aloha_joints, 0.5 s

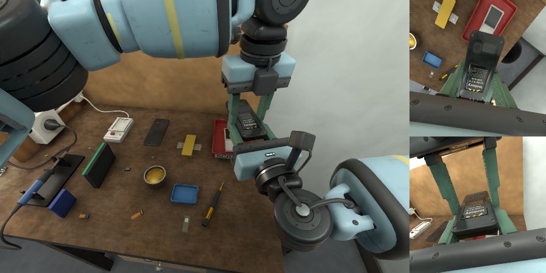R joints 127 31 -112 133 -16 -84 -73, 543 -36 149, 94 34 1, 34 -94 0, 52. L joints 141 3 -88 71 104 -98 89, 543 -36 174, 1 0 -100, 34 -94 0, 52. Torso joints 267. Base. Head 8 45. Camera 236 11 410, 70 10 -71, 14 -99 0
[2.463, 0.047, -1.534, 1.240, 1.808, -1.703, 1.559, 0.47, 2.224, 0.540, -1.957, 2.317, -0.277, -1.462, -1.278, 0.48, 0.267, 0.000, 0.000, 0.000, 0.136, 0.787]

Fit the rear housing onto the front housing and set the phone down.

[2.456, 0.049, -1.533, 1.243, 1.808, -1.699, 1.558, 0.38, 2.220, 0.540, -1.961, 2.315, -0.279, -1.462, -1.277, 0.69, 0.267, 0.000, 0.000, 0.000, 0.137, 0.787]
